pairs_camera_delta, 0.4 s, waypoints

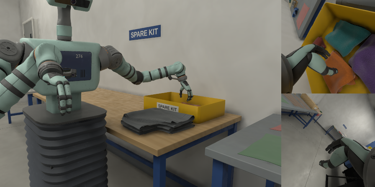R -198 44 533, 17 98 -10, 51 -18 -84, 37, tips 13 14 104, 17 64 105, 3 64 105. L 294 29 1371, -8 89 45, -66 -38 64, 46, tips 13 -10 105, 18 -69 105, 3 -69 105. Base. Camera 349, 0 -99 -16

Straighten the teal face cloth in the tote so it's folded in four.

R: position x=+0 y=+0 z=+0 grip=+1 thumb thumb_x=+0 thumb_y=+0 thumb_z=+0 index index_x=+0 index_y=+0 index_z=+0 middle middle_x=+0 middle_y=+1 middle_z=+0 | L: position x=+25 y=+40 z=-126 rotation rx=-3.5 ry=-0.8 rz=+4.7 grip=+1 thumb thumb_x=+0 thumb_y=+0 thumb_z=+0 index index_x=+0 index_y=+0 index_z=+0 middle middle_x=+0 middle_y=+0 middle_z=+0 | base forward=+0 left=+0 turn_left=+0.0
